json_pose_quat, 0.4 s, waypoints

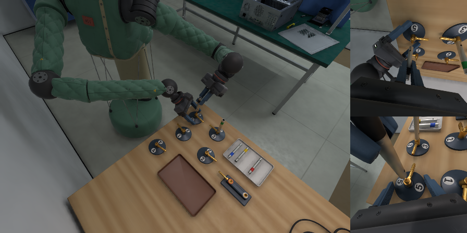R 432 594 17, 14 73 -67, 98 -19 0, 78. L 426 601 133, 45 -46 -76, 72 69 0, 12. Camera 946 575 735, -56 -10 -82, -20 98 2
{"right": {"position": [0.432, 0.594, 0.017], "rotation": [0.259, -0.706, -0.581, -0.312], "gripper": 0.078}, "left": {"position": [0.426, 0.601, 0.133], "rotation": [0.317, 0.367, 0.864, -0.133], "gripper": 0.012}}

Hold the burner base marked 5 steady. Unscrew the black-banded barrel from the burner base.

{"right": {"rotation": [0.257, -0.705, -0.581, -0.313], "gripper": 0.069}, "left": {"position": [0.428, 0.601, 0.137], "rotation": [0.315, 0.368, 0.865, -0.130], "gripper": 0.000}}
